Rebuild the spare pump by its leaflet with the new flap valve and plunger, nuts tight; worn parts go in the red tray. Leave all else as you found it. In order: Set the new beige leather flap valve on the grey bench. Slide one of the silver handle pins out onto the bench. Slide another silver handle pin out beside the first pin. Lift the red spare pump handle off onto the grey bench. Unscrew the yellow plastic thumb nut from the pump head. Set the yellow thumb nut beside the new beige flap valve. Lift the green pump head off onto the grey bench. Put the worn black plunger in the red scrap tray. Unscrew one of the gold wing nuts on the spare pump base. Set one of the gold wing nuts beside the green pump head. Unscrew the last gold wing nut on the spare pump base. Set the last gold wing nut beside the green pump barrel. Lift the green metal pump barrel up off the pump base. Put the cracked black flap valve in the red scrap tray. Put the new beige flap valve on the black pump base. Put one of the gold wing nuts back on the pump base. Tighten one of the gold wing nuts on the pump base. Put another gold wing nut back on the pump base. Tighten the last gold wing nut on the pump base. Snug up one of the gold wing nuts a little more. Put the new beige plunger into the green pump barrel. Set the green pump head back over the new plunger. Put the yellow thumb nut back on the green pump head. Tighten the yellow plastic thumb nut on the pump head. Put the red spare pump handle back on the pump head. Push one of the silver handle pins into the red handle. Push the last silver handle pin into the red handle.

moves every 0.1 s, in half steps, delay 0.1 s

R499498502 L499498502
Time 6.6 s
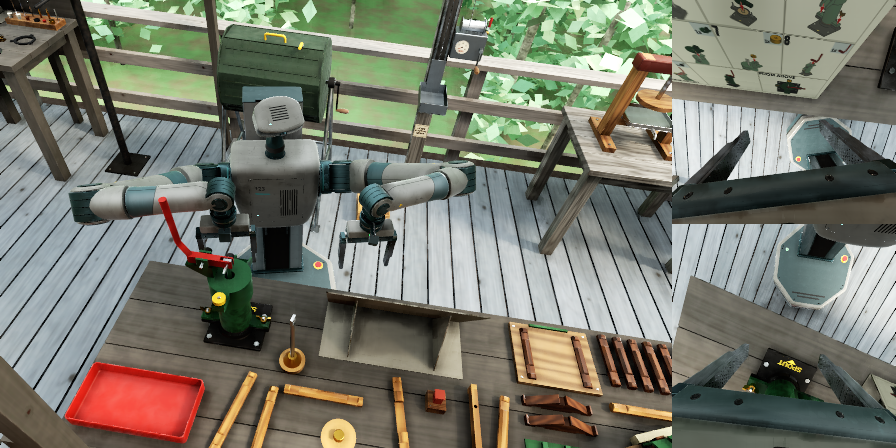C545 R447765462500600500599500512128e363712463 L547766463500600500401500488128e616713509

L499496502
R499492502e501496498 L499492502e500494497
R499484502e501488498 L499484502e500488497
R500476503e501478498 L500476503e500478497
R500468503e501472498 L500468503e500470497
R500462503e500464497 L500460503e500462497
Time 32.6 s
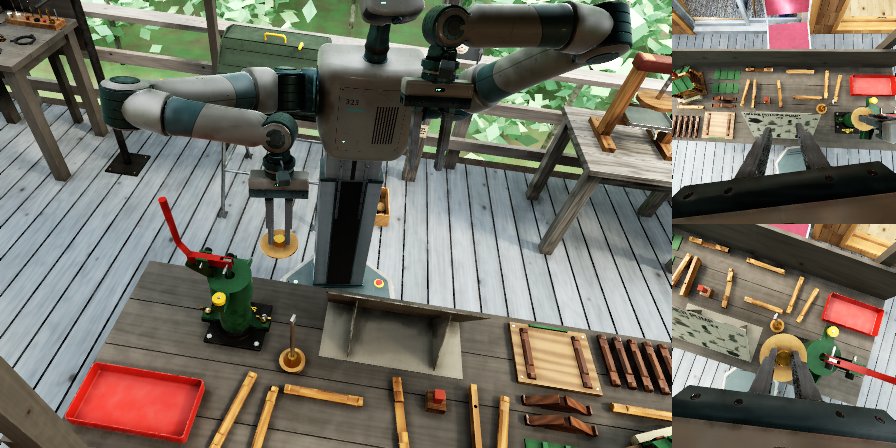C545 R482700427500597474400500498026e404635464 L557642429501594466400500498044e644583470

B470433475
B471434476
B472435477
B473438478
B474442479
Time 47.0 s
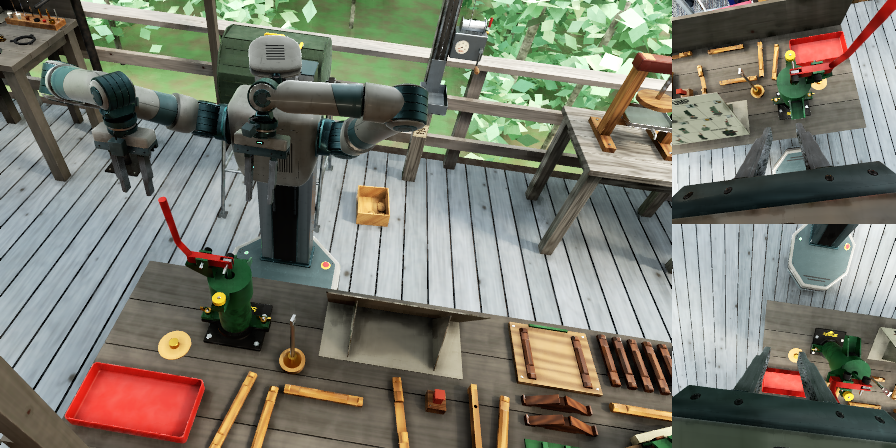C545 R395699462499600492599500484050e340661523 L471702460495594466401500516044e560642486

hold
hold
L491504486
L478506468
L458512442
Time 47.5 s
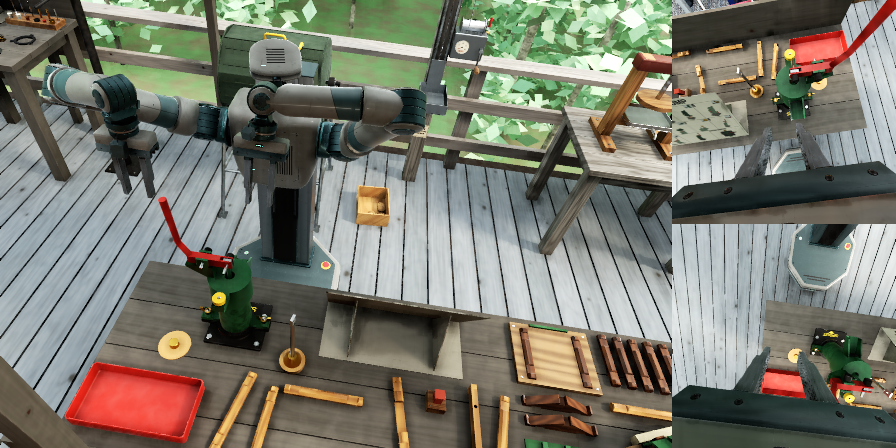C545 R396700462499600491599500484050e340662523 L470703459495594466401500516044e559644486

L445516426
R500500503 L440524416e435526459
L445530417e439528463
L458532432e452526467
L471532448e467526471
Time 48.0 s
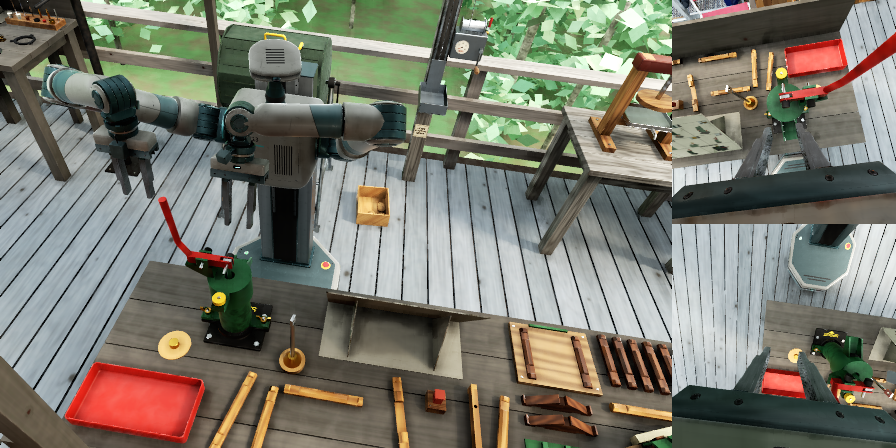C545 R395700462499600492599500484050e340663523 L459708442495594467401500516044e547648479

L484528467
L494524479
hold
hold
hold
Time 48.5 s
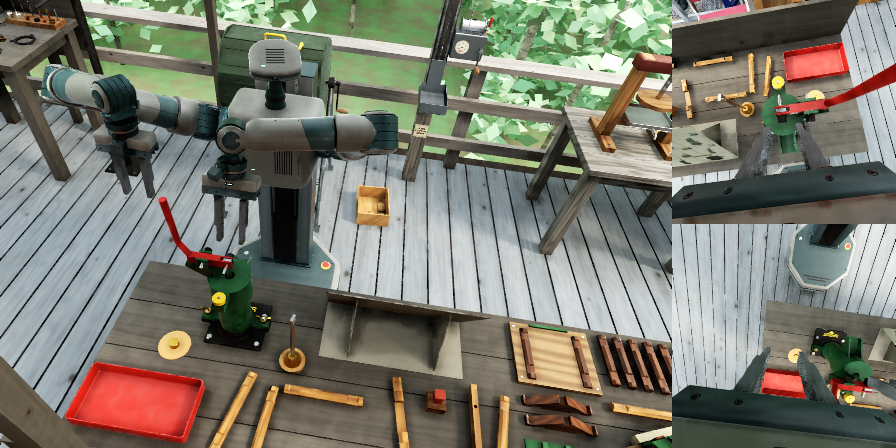C545 R396700462499600492599500484050e340662524 L455713436495594466401500516044e543652474

hold
L501512493
L499526483
L498538477
L498538477
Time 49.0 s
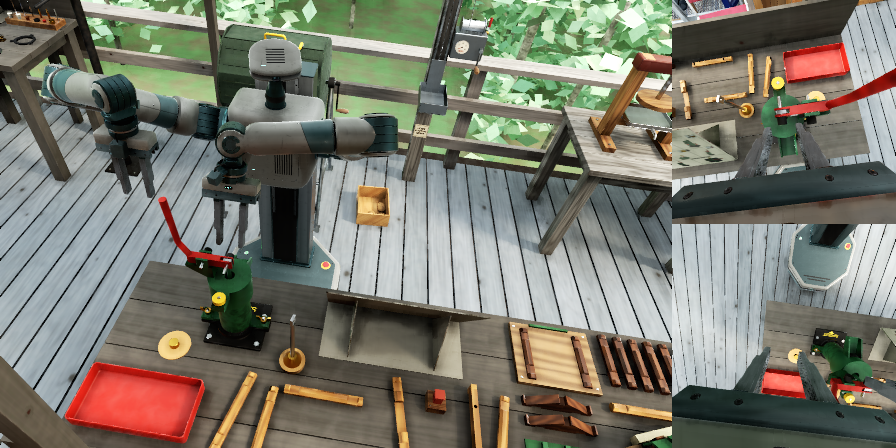C545 R396700462499600491599500484050e340662524 L455716434495594466401500516044e543654473

L500532484
L501524490
hold
L502506501
hold
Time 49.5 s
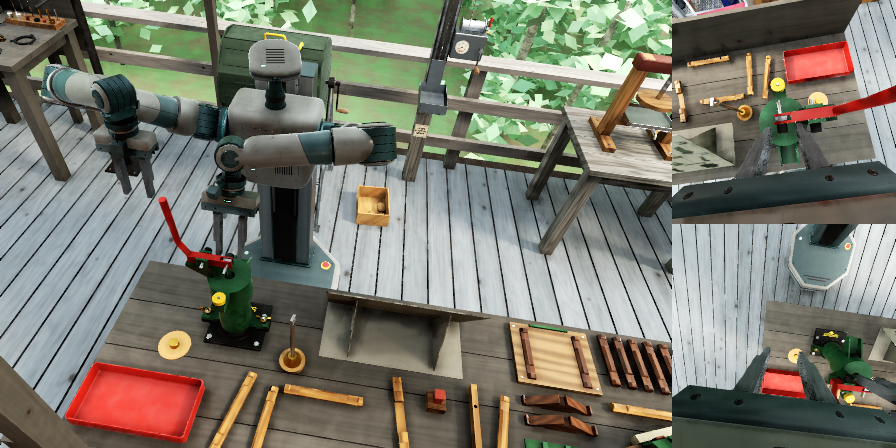C545 R396700462499600492599500484050e340662524 L455722431495594466401500516044e542657470

L503500503500500500460
L502498501500500500460
L502498501500500500477
L502498501
hold
hold
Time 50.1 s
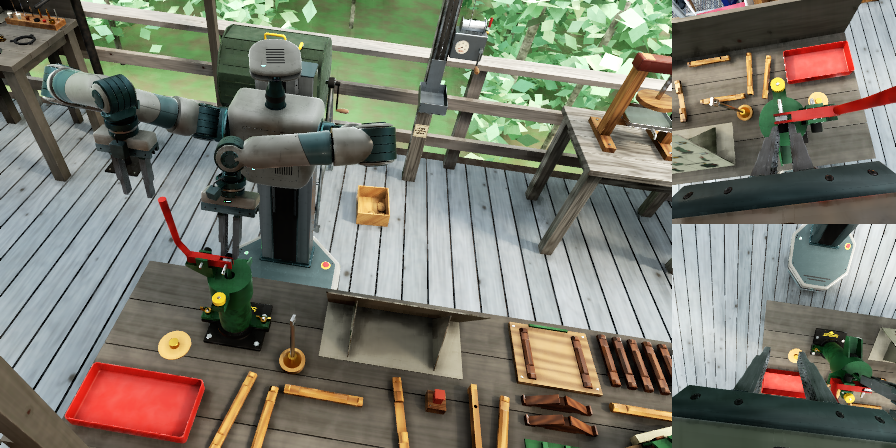C545 R396700462499600492599500484050e340662524 L455722431495594466401500516018e542657470

L506498518
L507498535e509490508
L509498550e512486513
L511498555e512486513
L511498557e514488512
L512500556e512488510
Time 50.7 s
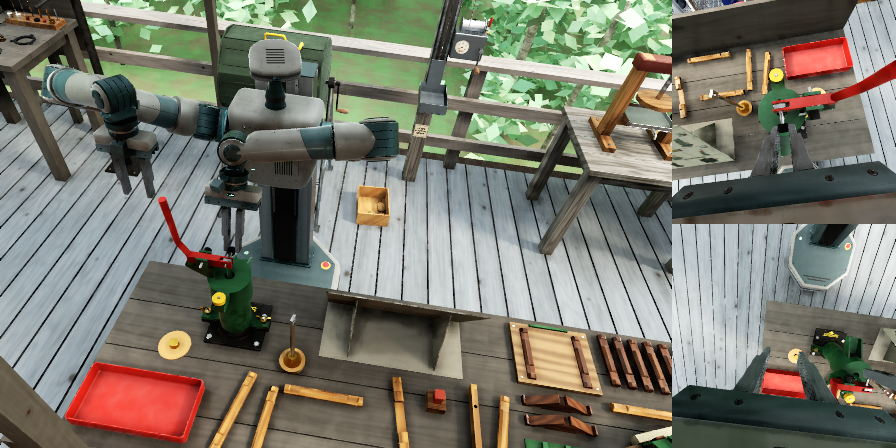C545 R396700462499600492599500484050e340663524 L456722438495594466401500516018e544655473

L514506557e513490509
L517516560e515494507
L524534573503500500500e517498504
L530554587e517502502
L534572595506500500500e515506497
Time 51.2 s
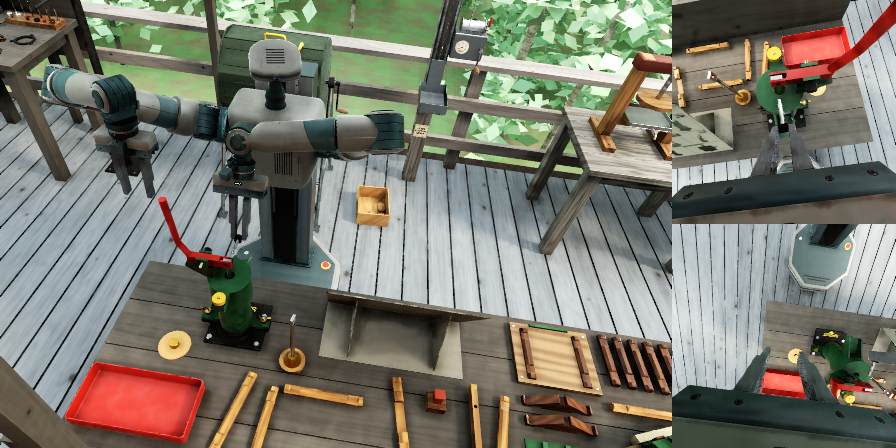C545 R396700462499600492599500484050e340663524 L458725450495594466401500516018e547652475

L532586597506500500500e507510492
L530598590508500499500e496520483
L527608579510500498500e484530473
L521618558513500498500e476546461
L515624537513500498500e471560451
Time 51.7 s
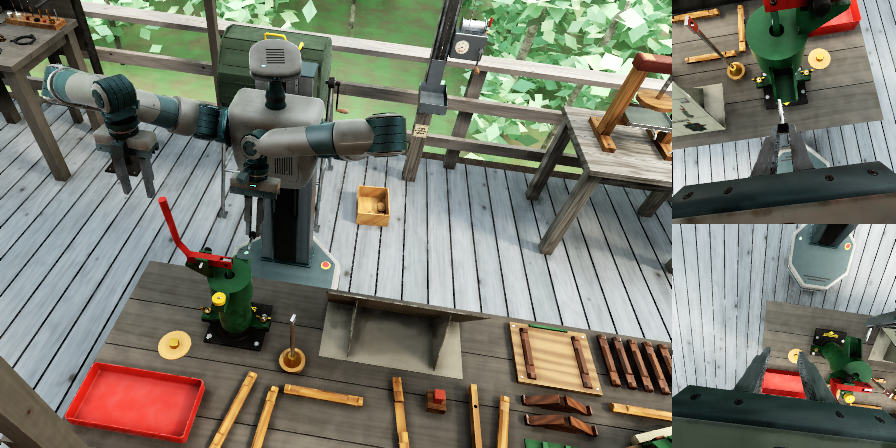C545 R396700462499600491599500484050e340663524 L465744470495595469401500516018e547654474

L508630512511500499500e471576445
L504630493508500499500e473588442
L501630474508500499500e479596445
L502624464e486596449
L503612463504500501500e490588460
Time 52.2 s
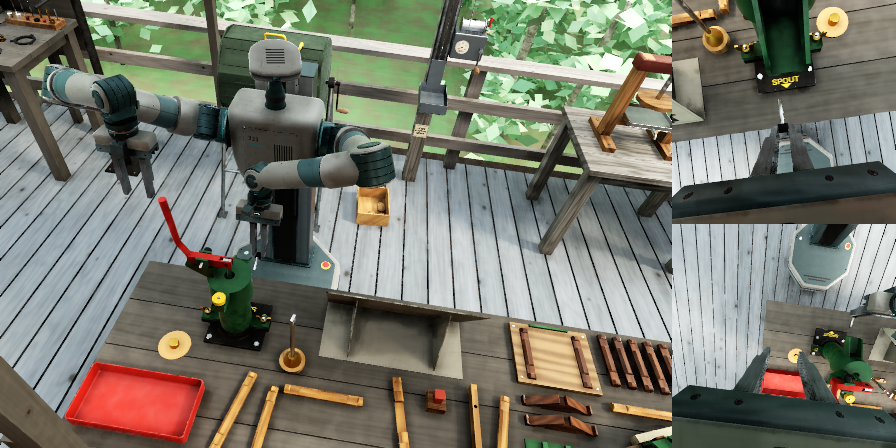C545 R396700462499600491599500484050e340663523 L466773472497597477401500515018e541670462

L503596469
L504578480
L502564491
L503548497
L500536500
